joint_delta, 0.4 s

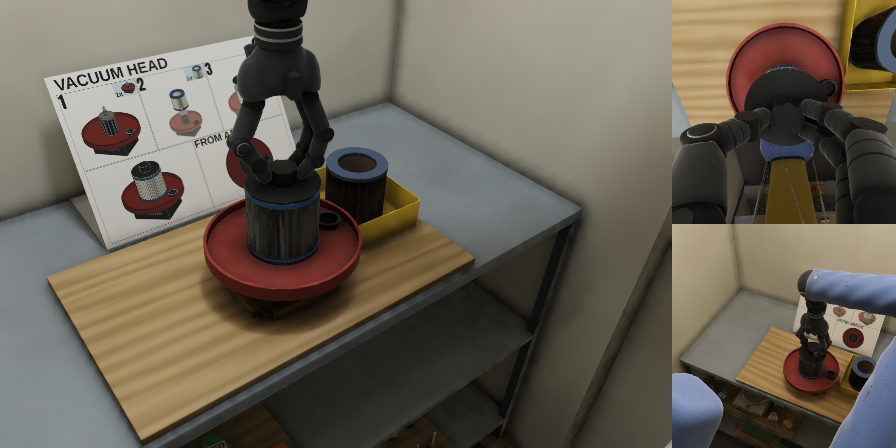R joints 128 14 -128 103 -56 31 -87, 745 -8 233, -1 0 -100, -12 -99 0, 32, tips 0 -27 176, 15 28 178, -15 28 178. Torso joints 617. Base. Camera 116 386 679, 63 -50 -59, -60 -80 5

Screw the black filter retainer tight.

R461524559492431475943485t500529487i500475491m500477492 B500500500
